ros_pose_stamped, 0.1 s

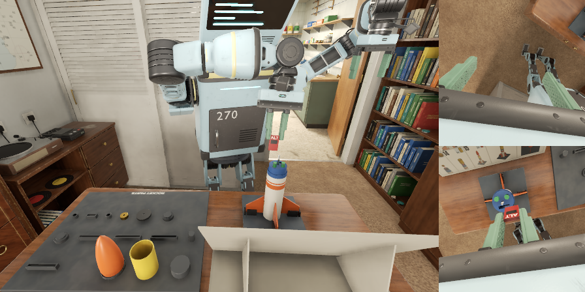R 446 -10 294, 19 -14 -97, -28 -96 8, 25. L 316 392 421, 0 0 -100, 0 -100 0, 110. Base. Camera 910 -275 521, -87 20 -45, 23 97 -2
right_pose: {position: {x: 0.4463, y: -0.0103, z: 0.2940}, orientation: {x: 0.983, y: -0.138, z: 0.104, w: 0.054}}
right_gripper: {position: 0.0251}
left_pose: {position: {x: 0.3165, y: 0.3923, z: 0.4206}, orientation: {x: -1.000, y: 0.000, z: 0.000, w: 0.000}}
left_gripper: {position: 0.1100}
base: {forward: 0.0000, left: 0.0000, turn_left: 0.000}

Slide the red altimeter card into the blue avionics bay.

right_pose: {position: {x: 0.4502, y: 0.0042, z: 0.2783}, orientation: {x: 0.982, y: -0.138, z: 0.112, w: 0.056}}
right_gripper: {position: 0.0173}
left_pose: {position: {x: 0.3164, y: 0.3918, z: 0.4205}, orientation: {x: -1.000, y: 0.000, z: 0.000, w: 0.000}}
base: {forward: 0.0001, left: 0.0000, turn_left: 0.000}
